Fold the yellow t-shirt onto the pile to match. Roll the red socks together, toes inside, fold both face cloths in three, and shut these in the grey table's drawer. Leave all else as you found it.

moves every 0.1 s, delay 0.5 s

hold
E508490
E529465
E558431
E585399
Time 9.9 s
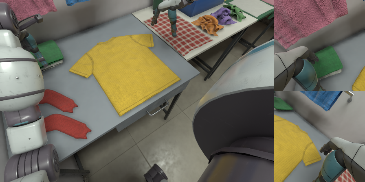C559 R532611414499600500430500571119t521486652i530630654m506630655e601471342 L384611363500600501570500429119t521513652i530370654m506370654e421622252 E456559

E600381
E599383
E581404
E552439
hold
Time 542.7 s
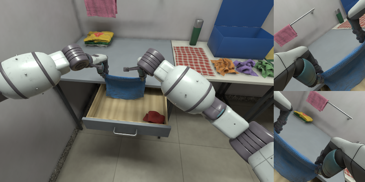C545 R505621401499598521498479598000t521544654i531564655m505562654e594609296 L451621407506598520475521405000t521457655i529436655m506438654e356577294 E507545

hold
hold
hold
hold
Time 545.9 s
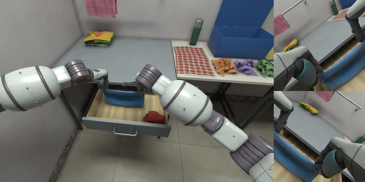C545 R503639388500599510498490599000t521544654i531564655m505562654e595616290 L450639394503600510475510404000t521457655i529436655m506438654e354580289 E507545

R499508492497500499500 L499507492498500501500
R500507493 L499506493498500501500
R499506494498500500500 L499506494498500501500
R500505495498500500500 L499505495498500500500
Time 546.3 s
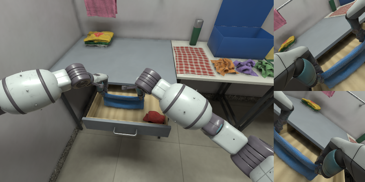C545 R503643384500600505498495600000t521544654i531564655m505562654e595617288 L449644390501600505475505403000t521458655i529436655m506439654e354581288 E507545

R500504496498500500500 L499505496498500500500
R500503497
hold
R500500500 L500500500
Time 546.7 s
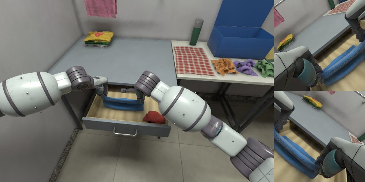C545 R502647380500600502498498600000t521544654i531564655m505562654e595619287 L449647386500600502475502403000t521458655i529437655m506439654e353582287 E507545

hold
hold
hold
hold
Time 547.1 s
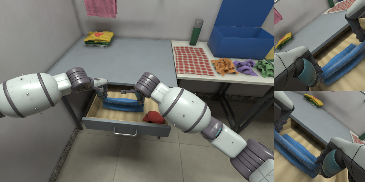C545 R502648379500600500498500600000t521544654i531564655m505562654e595620286 L449648385500600500475500403000t521458655i529437655m506439654e353582287 E507545

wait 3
R500502499499500500500 L500502499499501501500
R500505499498500500500 L500505499498501501500e501497503
R500507499497500500500 L500507499497500501500
R500507500496500500500 L499507500496500501500
R501508500496500500500 L500508501496500501500
R501510501496500500500 L500509502497500501500
R501512504 L501512504
R501513507 L501513507
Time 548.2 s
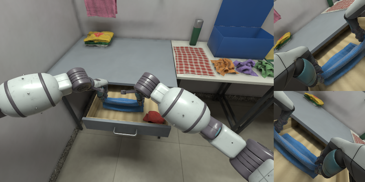C545 R502649379500600498498502600000t521544654i531563655m505562653e595620286 L449650385500600498474498403000t521458655i529437655m506439654e353582288 E507545

R502513509503500500500 L500513509502500499500
R502511509505499500500 L500511509505500499500
R502510509507500500500 L500510509507500498500
R502509509508500500500e504503495 L501509509508500498500
